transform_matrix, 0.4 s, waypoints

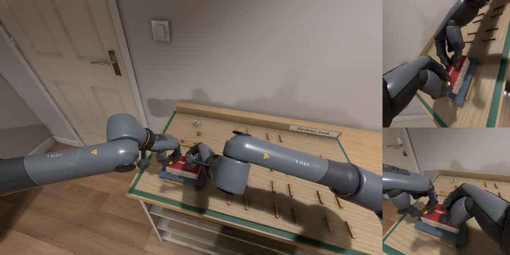R 457 25 93, 14 60 -79, 97 -23 0, 14, tips 17 32 124, 25 62 124, 6 62 124, -13 40 66. L 460 88 87, -1 1 -100, -63 78 1, 11, tips 16 -33 123, 25 -61 124, 6 -60 124, -13 -40 64. Base. Camera 132 3 558, 73 2 -68, 3 -100 0
right matrix: 0.185 0.972 0.142 0.457 0.767 -0.234 0.598 0.025 0.615 -0.002 -0.789 0.093; gripper: 0.014; thumb: 0.017 0.032 0.124; index: 0.025 0.062 0.124; middle: 0.006 0.062 0.124; ring: -0.013 0.040 0.066
left matrix: -0.777 -0.630 -0.007 0.460 -0.630 0.777 0.006 0.088 0.001 0.009 -1.000 0.087; gripper: 0.011; thumb: 0.016 -0.033 0.123; index: 0.025 -0.061 0.124; middle: 0.006 -0.060 0.124; ring: -0.013 -0.040 0.064
base: 0.000 0.000 0.000

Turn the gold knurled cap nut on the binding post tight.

right matrix: 0.189 0.972 0.137 0.457 0.767 -0.233 0.598 0.025 0.614 -0.008 -0.790 0.090; gripper: 0.015; middle: 0.006 0.063 0.125; ring: -0.013 0.040 0.067
left matrix: -0.995 0.103 -0.001 0.462 0.103 0.995 0.002 0.089 0.002 0.002 -1.000 0.087; gripper: 0.000; thumb: 0.018 -0.052 0.116; index: 0.024 -0.052 0.121; middle: 0.006 -0.051 0.121; ring: -0.013 -0.040 0.060
